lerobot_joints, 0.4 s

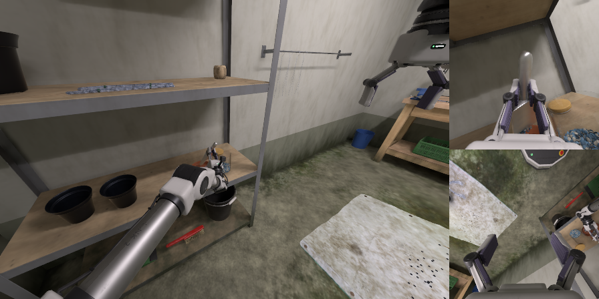R joints 150 0 37 0 -113 0, 564 -248 531, 0 0 -100, 0 100 0, 96. L joints 97 -5 56 -148 -81 -45, 845 293 179, 79 45 43, 60 -71 -36, 16. Torso joints 411. Camera 143 23 617, 83 23 -50, 26 -97 0
{"right_j1.pos": 150.1, "right_j2.pos": 0.0, "right_j3.pos": 36.9, "right_j4.pos": 0.0, "right_j5.pos": -113.1, "right_j6.pos": 0.0, "right_grip.pos": 100, "left_j1.pos": 97.1, "left_j2.pos": -5.3, "left_j3.pos": 56.4, "left_j4.pos": -148.0, "left_j5.pos": -80.7, "left_j6.pos": -45.2, "left_grip.pos": 17, "t1.pos": 411.3}

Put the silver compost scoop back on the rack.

{"right_j1.pos": 150.1, "right_j2.pos": 0.0, "right_j3.pos": 37.0, "right_j4.pos": 0.0, "right_j5.pos": -113.0, "right_j6.pos": 0.0, "right_grip.pos": 100, "left_j1.pos": 100.1, "left_j2.pos": -3.0, "left_j3.pos": 61.8, "left_j4.pos": -148.8, "left_j5.pos": -75.1, "left_j6.pos": -34.2, "left_grip.pos": 0, "t1.pos": 411.3}
